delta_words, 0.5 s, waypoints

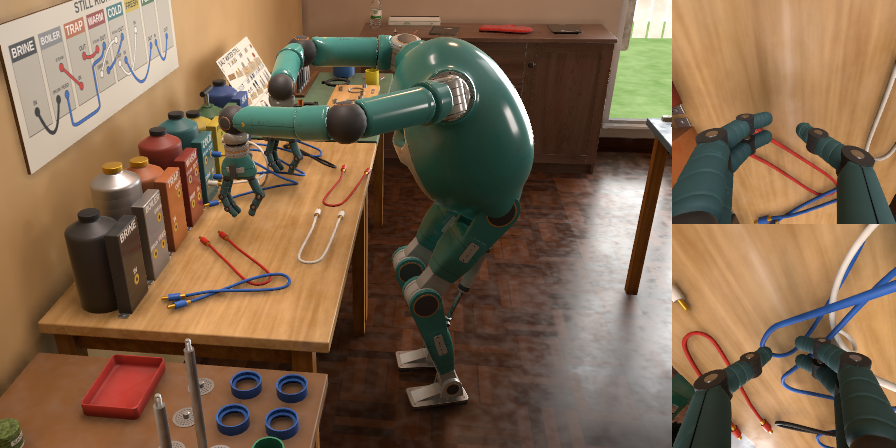R -161 737 1810, -1 100 0, -85 -1 53, 25, tips 0 -22 145, 12 20 146, -12 20 147. L -250 751 1564, 3 100 -7, 96 -5 -26, 26, tips 0 22 145, 12 -21 146, -12 -21 146. Base. Camera 821, -1 45 89, 100 2 0

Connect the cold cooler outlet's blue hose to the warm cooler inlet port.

R left 5 down 9 tipaway 1 cw 37 open 1t500500500i500500500m500500500 L open 1t500500500i500500500m500500500 B500500500
